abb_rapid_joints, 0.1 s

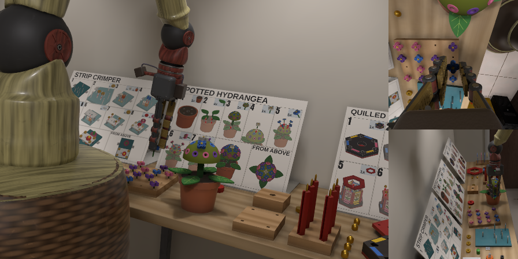R joints -19 11 24 115 17 30 62, 443 189 150, -5 14 -99, -85 -52 -3, 23. Torso joints 256. Base. Camera -255 -707 412, 67 72 -19, 74 -66 8
MoveAbsJ [-19.1,11.2,24.0,115.1,17.5,30.5,62.1], vmax, fine, tool0;
g_MoveTo 22.7;
Set_torso [255.6];
Set_base [0.0,0.0,0.0];

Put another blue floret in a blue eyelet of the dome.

MoveAbsJ [-10.7,9.4,22.6,113.5,22.5,39.3,49.3], vmax, fine, tool0;
g_MoveTo 20.7;
Set_base [0.0,0.1,0.0];
